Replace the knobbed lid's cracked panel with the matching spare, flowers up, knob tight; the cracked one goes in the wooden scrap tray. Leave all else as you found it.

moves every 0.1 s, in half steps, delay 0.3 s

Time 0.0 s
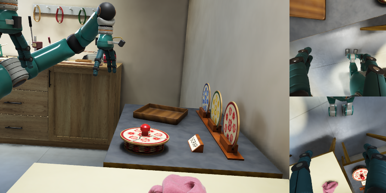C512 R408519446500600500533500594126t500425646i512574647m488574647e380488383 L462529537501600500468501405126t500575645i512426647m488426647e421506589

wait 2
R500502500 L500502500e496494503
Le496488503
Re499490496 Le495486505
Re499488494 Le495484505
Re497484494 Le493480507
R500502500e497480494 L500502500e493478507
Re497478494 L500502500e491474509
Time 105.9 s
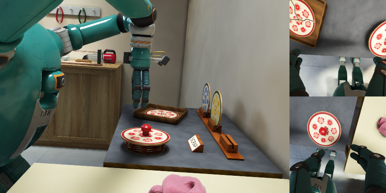C512 R500538446500600500519500402065t500458645i512540647m488540646e468466380 L501543514500600507496507400126t500594632i512407634m488406634e477478581

hold
hold
hold
hold
hold
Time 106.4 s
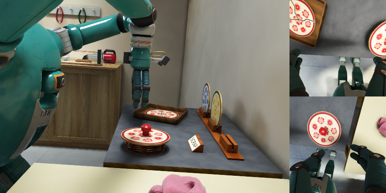C512 R500538446500600500519500402065t500458645i512540647m488540646e468466380 L501543514500600507496507400126t500594632i512407634m488406634e477478581

done
